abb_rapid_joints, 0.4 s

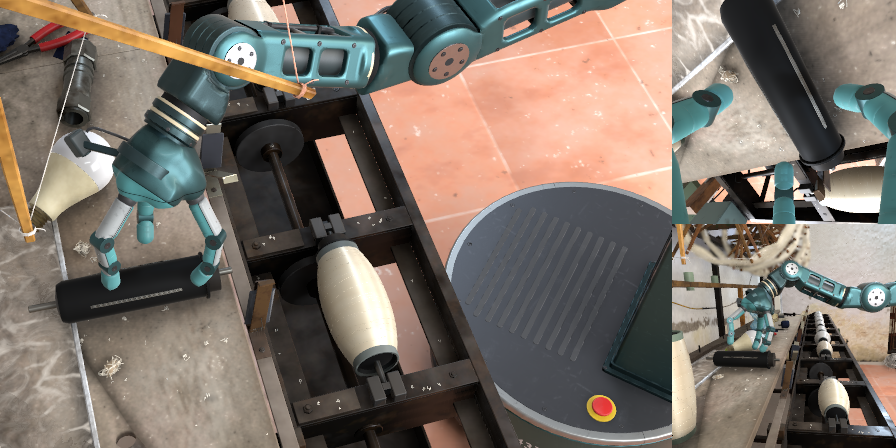R joints -55 75 40 24 -60 166, 425 631 854, -6 36 -93, -31 -89 -32, 89, tips 0 -54 153, 46 26 153, -46 26 153. Torso joints 386. Camera -41 1169 1857, 25 -54 -80, -88 -47 4
MoveAbsJ [-55.2,75.1,39.8,24.4,-60.1,165.5], vmax, fine, tool0;
g_MoveTo 89.2;
Set_thumb [0.0,-53.5,152.7];
Set_index [45.5,26.3,152.8];
Set_middle [-45.5,26.3,152.8];
Set_torso [386.1];

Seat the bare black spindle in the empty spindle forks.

MoveAbsJ [-56.1,75.1,32.2,25.7,-52.8,162.5], vmax, fine, tool0;
g_MoveTo 89.4;
Set_thumb [0.0,-52.9,152.7];
Set_index [45.8,26.6,152.8];
Set_middle [-45.8,26.6,152.8];
